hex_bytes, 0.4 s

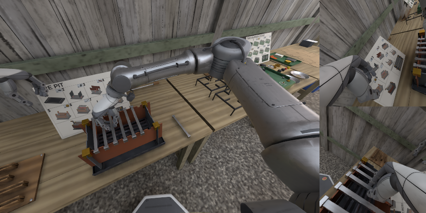R -208 414 282, 5 100 -7, -89 1 -45, 6, tips 16 38 135, 25 60 136, 6 61 135, -11 61 131. L -479 298 330, 0 100 0, -19 0 -98, 40, tips 14 -23 134, 25 -78 135, 7 -79 136, -11 -79 131. Base. Camera 597, 0 72 69, 100 0 0

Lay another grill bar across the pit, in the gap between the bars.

801805844800800800FFF8008008008008008008008008008008008008008008008008008009E8800800800800800800800800800800800800800800800
